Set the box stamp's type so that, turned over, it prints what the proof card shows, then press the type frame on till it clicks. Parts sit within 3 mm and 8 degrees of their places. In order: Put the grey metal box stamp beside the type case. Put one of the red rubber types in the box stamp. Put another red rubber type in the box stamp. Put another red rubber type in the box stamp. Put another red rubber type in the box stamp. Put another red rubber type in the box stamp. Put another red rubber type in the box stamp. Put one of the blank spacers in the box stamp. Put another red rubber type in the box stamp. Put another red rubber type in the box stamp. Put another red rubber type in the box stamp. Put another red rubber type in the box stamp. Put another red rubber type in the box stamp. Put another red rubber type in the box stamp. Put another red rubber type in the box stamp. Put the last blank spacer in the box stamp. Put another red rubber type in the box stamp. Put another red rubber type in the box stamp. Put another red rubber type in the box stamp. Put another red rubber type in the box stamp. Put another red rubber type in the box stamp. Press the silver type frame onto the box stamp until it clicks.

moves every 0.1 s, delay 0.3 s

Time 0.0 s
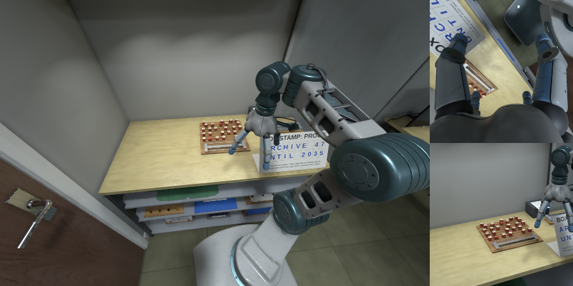C545 R541611353500600500403500475160t500407658i593500658m500593658r407500658e569554289

hold
R500497500
R500491500e500491500
R500483500e499482500
R499476500e501477500
R500472500e504476501
R501472500e503477500
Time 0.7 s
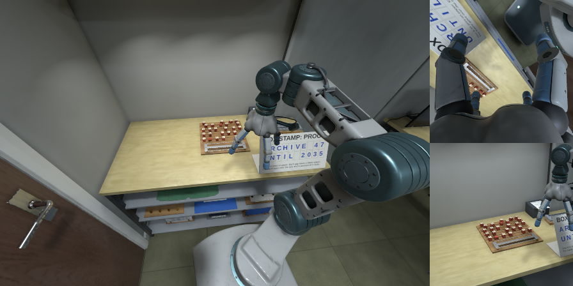C545 R541611353500600500403500475160t500407658i593500658m500593658r407500658e569556289

R500474500e501477500
R499477500e499478500
R500481500e496478499
R500488500e495485499
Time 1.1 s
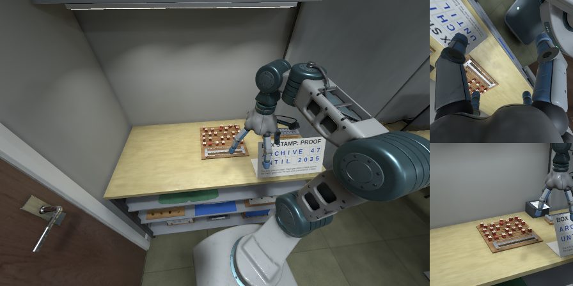C545 R541609353501600500403501475160t500407658i593500658m500593658r407500658e570555289

R500496500
hold
hold
hold
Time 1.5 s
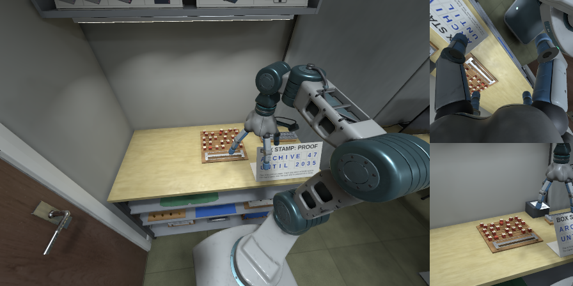C545 R541611353500600500403500475160t500407658i593500658m500593658r407500658e569555289

hold
B504500497
B517500487
B532499474
B544499464
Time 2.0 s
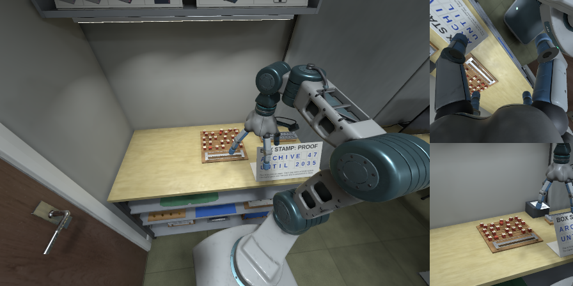C545 R541611353500600500403500475160t500407658i593500658m500593658r407500658e569554289

B547498463
B543499466
B532499475
B516500488
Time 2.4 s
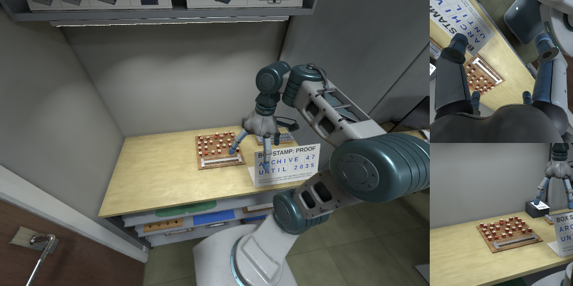C545 R541611353500600500403500475160t500407658i593500658m500593658r407500658e569555289

hold
hold
hold
hold
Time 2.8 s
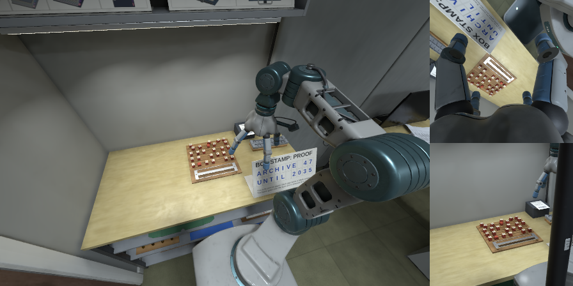C545 R541611353500600500403500475160t500407658i593500658m500593658r407500658e569554288

hold
hold
hold
R503502505500501500500t500503500i497500500m500497500r503500500e492502498
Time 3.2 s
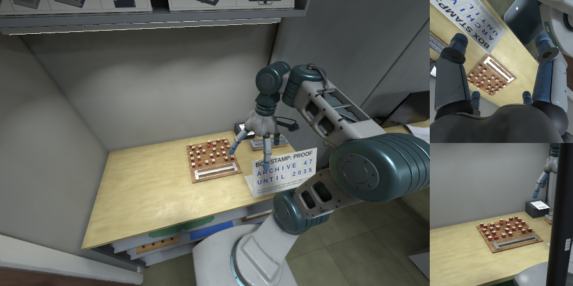C545 R541611353500600500403500475160t500407658i593500658m500593658r407500658e569554289

R506505509500503500500t500512500i488500500m500488500r512500500e481505496
R508508514500505500500e467507496
R510508516500506500500t500511499i489500499m500489499r511500499e460507498
R511507516500506499500t500510499i490500499m500490499r510500499e468503503
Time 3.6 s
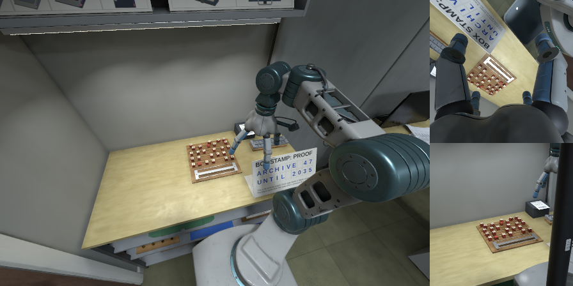C545 R541611354500600500403500476160t500407658i593500658m500593658r407500658e567555289

R517510523500508499500t500505501i493500501m500493501r507500501e482497515
R527519536501513499500t500517501i475500501m500475501r525500501
R535530548501517499500t500506501i492500501m500492501r508500501
R537536553501518499500t500514500i480500500m500480500r520500500
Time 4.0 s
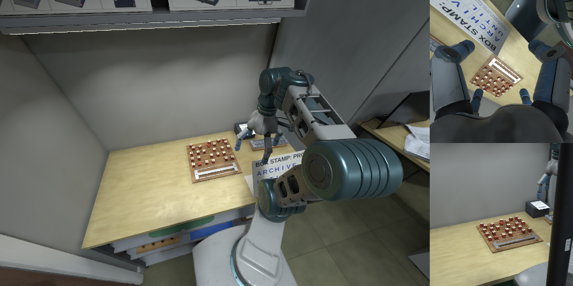C545 R546616360499600499401499483136t500423657i578500657m500578657r422500657e555556289

R537537555501518499500t500492499i510500499m500510499r490500499
R538538555501519499500t500492499
R538539555501519499500
R538539554502519499500
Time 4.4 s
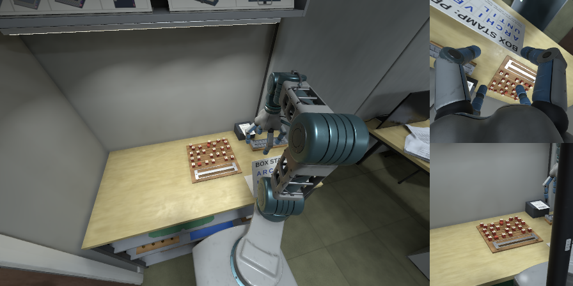C545 R558627378499600499400499504109t500435658i562500659m500562659r438500659e554554307

R537536553502518499500
R536533551502517499500
R531529546502516499500
R525524538502513499500
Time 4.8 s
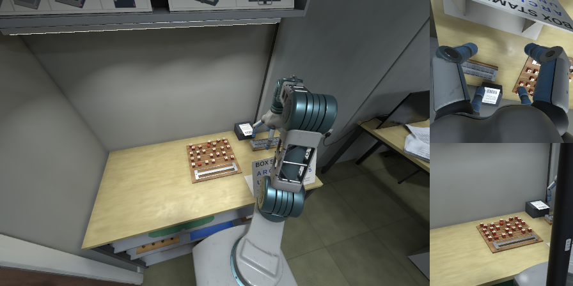C545 R574643401499600498405500531126t500427658i572500658m500572658r428500658e559559333

R518516527502509499500
R513510517501506499500
R507505509
R502503504501501500500
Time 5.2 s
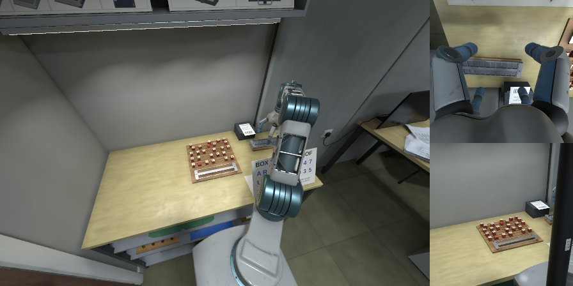C545 R587655419499600499414500551127t500427657i573500658m500573658r427500658e566573353

hold
R500500500
hold
hold
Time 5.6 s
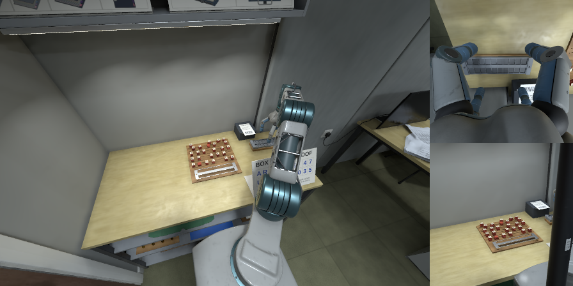C545 R590658424500600499417500556127t500427657i573500658m500573658r427500658e568578357

hold
R500499501
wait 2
R500501500
R500504502
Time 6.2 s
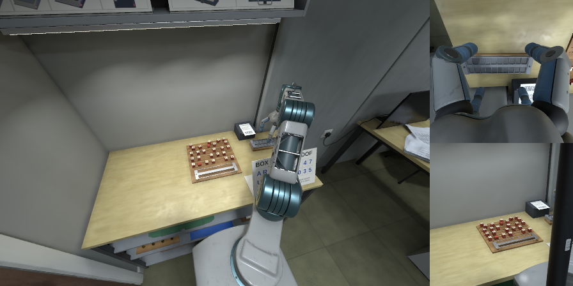C545 R590657425500600500417500556127t500427657i573500658m500573658r427500658e568578357

R501510504
R502518509
R504525513
R504528515
R503528514
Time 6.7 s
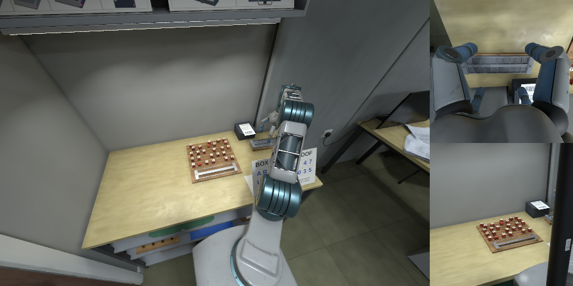C545 R590659425500600500417500556127t500427657i573500658m500573658r427500658e569579358

R502521511
R502514507501499499500
R502506503
hold
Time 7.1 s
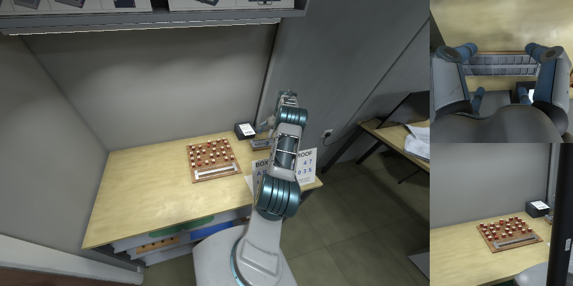C545 R592670431500600499417500556127t500427657i573500658m500573658r427500658e570589364

hold
R500505500
R500511500
R500515500
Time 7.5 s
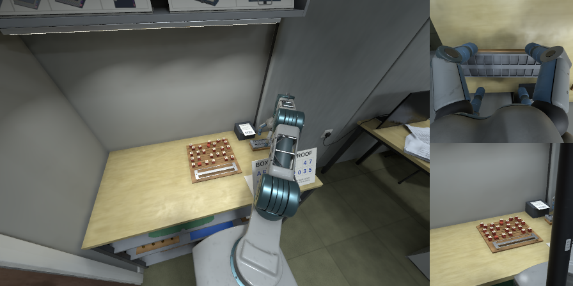C545 R592674433500600500416500555127t500427657i573500658m500573658r427500658e570592366

R500516500
R500515500
R500512500
R500508499
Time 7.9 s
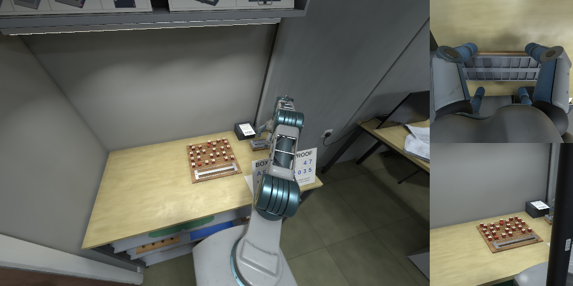C545 R592679433500600500416500555127t500427657i573500658m500573658r427500658e570594367

R500504500
R500502500
hold
hold
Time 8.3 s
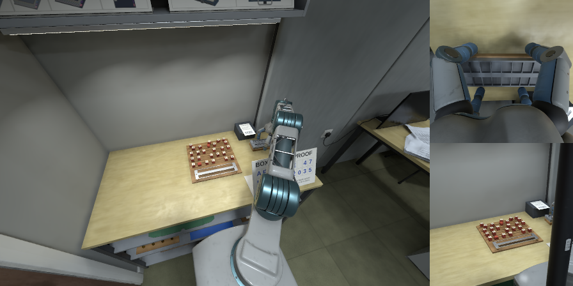C545 R592683433500600500416500555127t500427657i573500658m500573658r427500658e571596367

hold
Rt500512500i489500500m500489500r511500500
hold
Rt500512500i489500500m500490500r510500500
Rt500505500i489500500m500489500r511500500
Rt500505500i496500500m500496500r504500500
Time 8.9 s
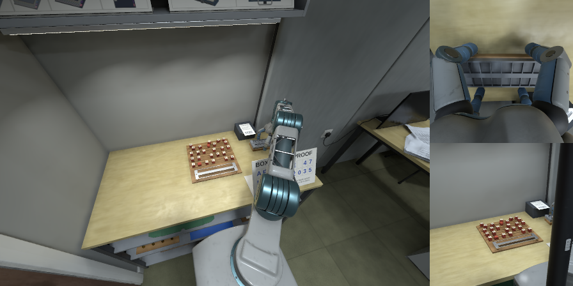C545 R592684433500600500416500555123t500429658i571500658m500571658r429500658e571596368

Rt500505500i496500500m500496500r504500500
Ri493500499m500493499r507500499
Rt500516497i473500495m500473495r527500495
Rt500528493i457500487m500456487r544500487
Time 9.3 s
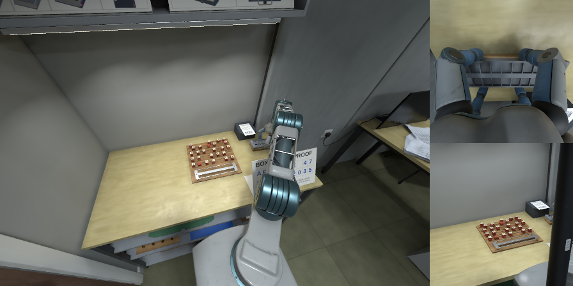C545 R592684433500600500416500555099t500442658i559500658m500560658r441500658e571596368

Rt500530492i455500485m500454485r546500485
R500499500t500523495i463500490m500462490r538500490
Rt500517498i471500494m500471494r530500494
Rt500513498i478500496m500477496r523500496
Rt500510499i482500497m500481497r519500497
Rt500509499i484500498m500483498r517500498
R500498500t500508499i485500498m500485498r515500498
R500494500i485500498
R499488499t500509499i484500498m500484498r516500498
R497479497500499500500t500510499i483500497m500482497r518500497
R493470494500497500500
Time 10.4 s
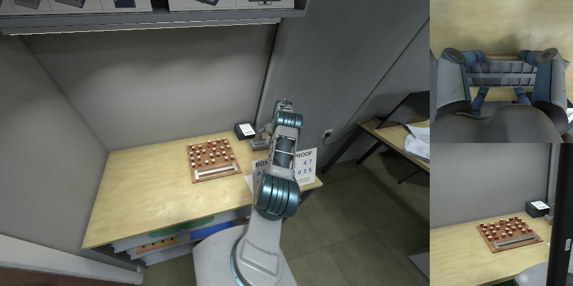C545 R592684433500600500416500555093t500444657i556500657m500557657r444500657e571596367

R486468487500494500500
R477474479500491500500
R467484471500488500500
R460492466500485500500
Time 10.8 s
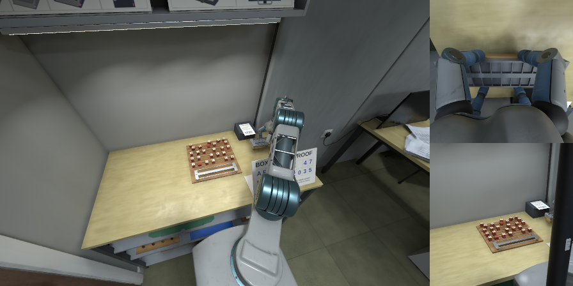C545 R591678431500600500415500553093t500444657i556500657m500557657r444500658e569591365

R456495465500483501500
R454495466499483501500
R453495467499483500500
R451495468499483500500
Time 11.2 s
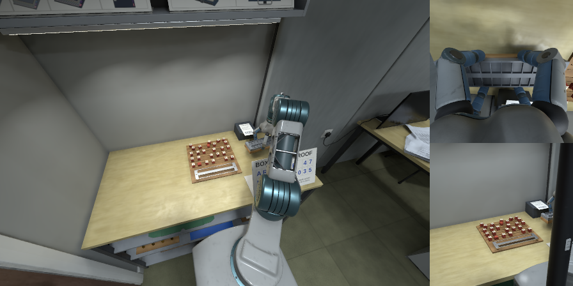C545 R579673420501600500408500538093t500444657i556500657m500557657r444500658e563576357

R451495470499483500500
R450495472499483500500
R448495474500483501500
R447495475500483501500
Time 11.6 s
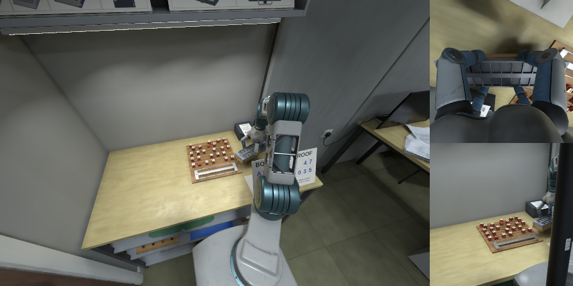C545 R559672406500600500401500514093t500444657i556500657m500557657r444500658e554566347

R448495477499483500500e480495488
R447496480499483500500
R446496482499483500500
R445495484500483501500
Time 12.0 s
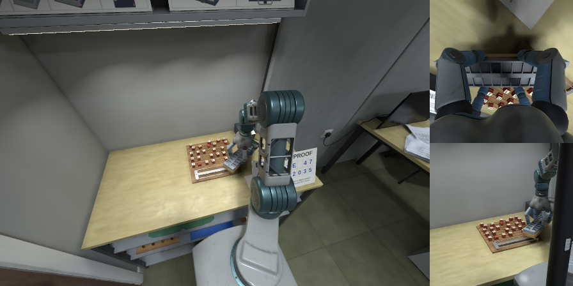C545 R537672395500600501401500489093t500444657i556500657m500557657r444500658e544561340

R444495486500483501500
R445496487500483500500
R444496490500482500500
R443496491500482501500
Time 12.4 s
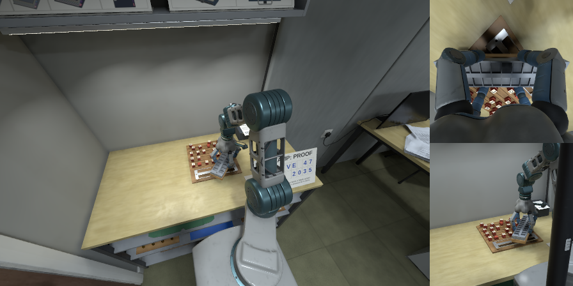C545 R515672388500600500407500464093t500444657i556500657m500557657r444500658e535560336

R443495494500483501500
R443496495500483500500
R442496498500483500500
R444496499500483501500
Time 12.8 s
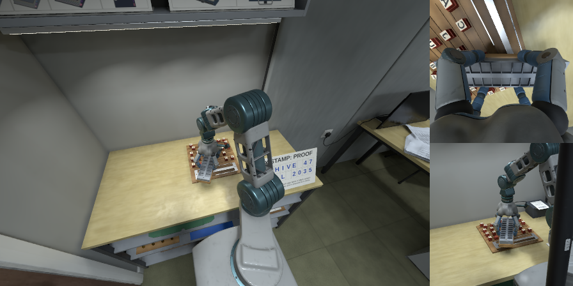C545 R491672383500600500419500441093t500444657i556500657m500557657r444500658e522561337

R449498501500485501500
R455502502501487501500
R466509502501490501500
R477515502501493501500
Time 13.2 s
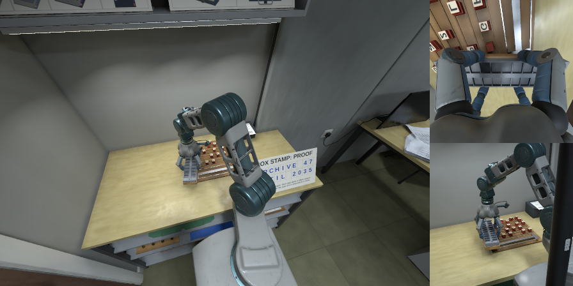C545 R467672382500600499436500423093t500444657i556500657m500557657r444500658e507565339

R489514501500496500500
R496510500
R501506499i483501498m499482498
R501503500i483501498m499482498
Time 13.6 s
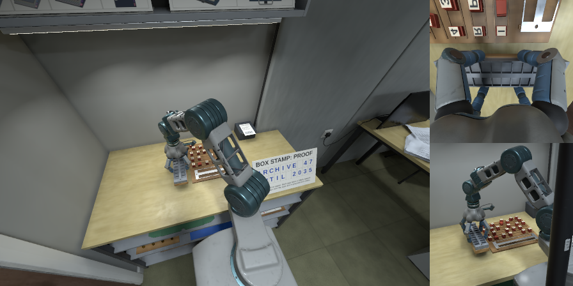C545 R452677383500600500449500414093t500444657i556500657m500557657r444500658e496572342

R501501500i483501497m499482497r518501497
R501500500i483501497m499482497r518501497
R501498499
Ri483501497m499482497r518501497
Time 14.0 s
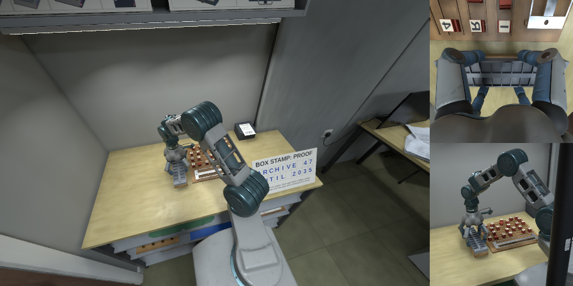C545 R450683383500600499450500413093t500444657i556500658m500556658r444500658e493574344

Ri483501497m499482497r518501497
Ri483501497m499482497r518501497
Ri483501497m499482497r518501497
R501498500i483501497m499483497r518501497
R501499500i483501497m499483497r518501497
Ri483501497m499483497r518501497
Ri483501497m499483497r517501497
R500499499i483501497m499483497r517501497
Ri483501497m499483497r517501497
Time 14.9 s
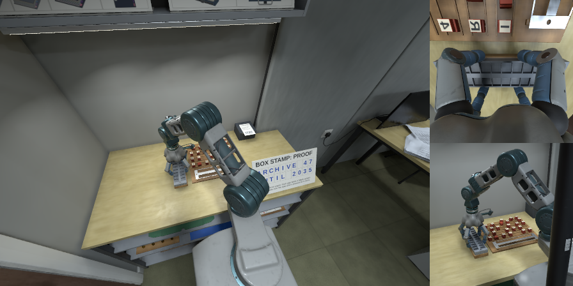C545 R450684383500600500450500413093t500444657i556500657m500556658r444500657e493575344

Ri483501498m499483498r517501498
R500496500i483501498m498483498r517501498
Ri483501498m498483498r517501498
Ri483501497m498483497r518501497
Ri483501497m498483497r518501497
R500496500i483501497m498483497r518501497
Ri483501497m498483497r517501497
Ri483501497m498483497r517501497
Ri483501497m498483497r517501497
Ri483501497m498483497r517501497
Ri483501497m498483497r517501497
Ri483501497m498483497r517501497
Ri483501497m498483497r517501497
Ri483501497m498483497r517501497
R500499499t500506500i491501499m499490499r510501499
Rt500501500i499500500m500499500r501500500
Rt500498500i502500500m500502500r498500500
Rt500496500i504500500m500504500r496500500
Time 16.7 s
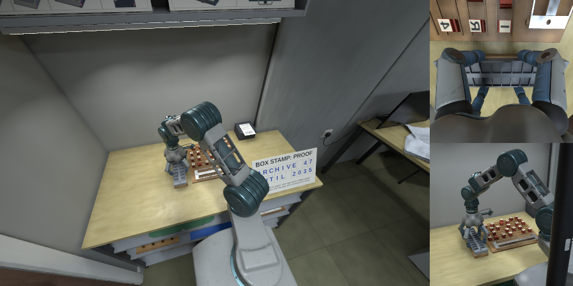C545 R450683383500600500450500413093t500444657i556500658m500556658r444500657e493575344

Rt500492500i508500500m500508500r493500500
R501500500t500492500i508500500m500508500r492500500
Rt500495500i505500500m500504500r495500500
Rt500499500i501500500r499500500
Rt500501500
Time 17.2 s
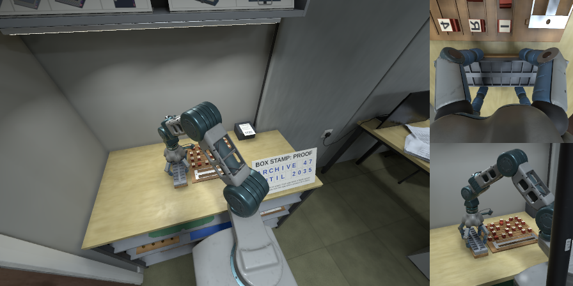C545 R450683383500600500450500413103t500439657i561500658m500561658r439500657e493575344

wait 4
R500500499
hold
hold
hold
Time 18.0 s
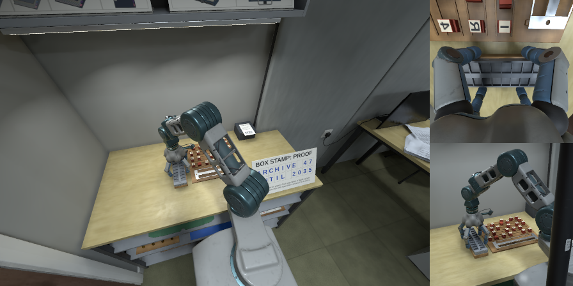C545 R450683383500600500450500413111t500435657i565500658m500565658r435500658e493575344

R501498500
R501494500
R500484500
R501475500500501500500
R504469503500505500500
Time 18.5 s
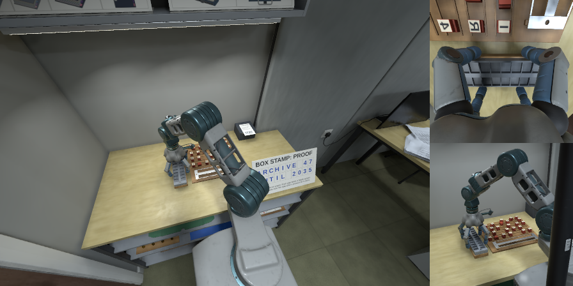C545 R450683383500600500450500413111t500435657i565500658m500565658r435500658e493574344

R510468507500512500500
R520470514500524500500
R529474520500534500500
R534483523499539500500
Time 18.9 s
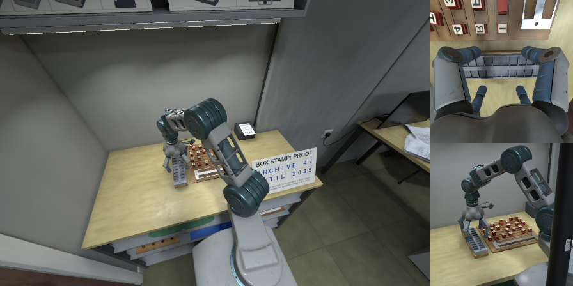C545 R451672384500600500446500416111t500435657i565500658m500565658r435500658e496570342

R533491522499539499500
R525497517500530499500
R516499510500519500500
R508500504500509500500
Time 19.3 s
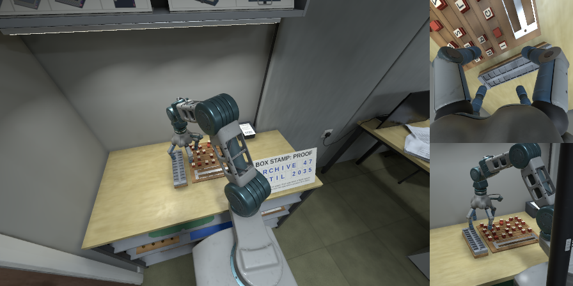C545 R463663392499600500412499452111t500435657i565500658m500565658r435500658e504566341

hold
hold
R499500500
hold
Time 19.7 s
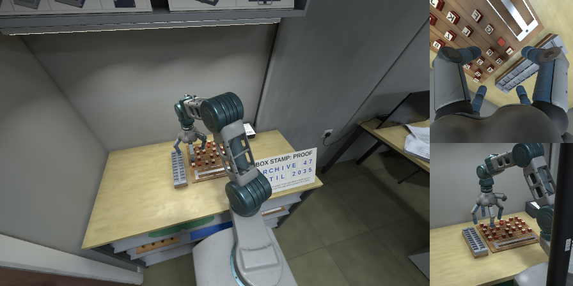C545 R469662396500600500403500475111t500435657i565500658m500565658r435500658e507566343

Rt500513500i483500500m500486500r503500500
Ri493500503
Ri484500500
Ri483500498r501500500
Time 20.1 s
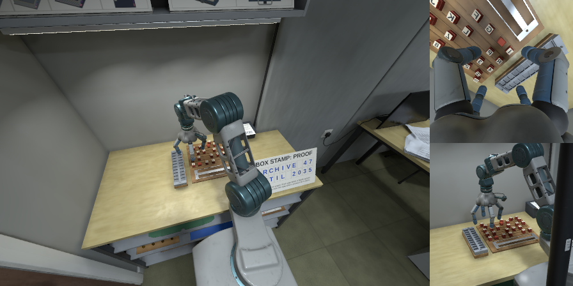C545 R469662396500600500403500475110t500436657i564500658m500565658r435500658e507566343

Ri483500498
Ri483500496
Ri483500495
Ri484500495
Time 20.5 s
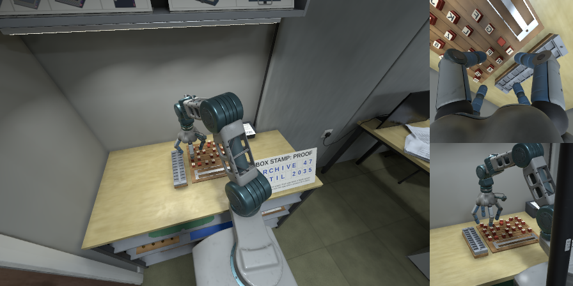C545 R469662396500600500403500475085t500448657i545500658m500552658r438500658e507566343

Ri484500494
Ri485500493
Ri485500492
Ri486500491
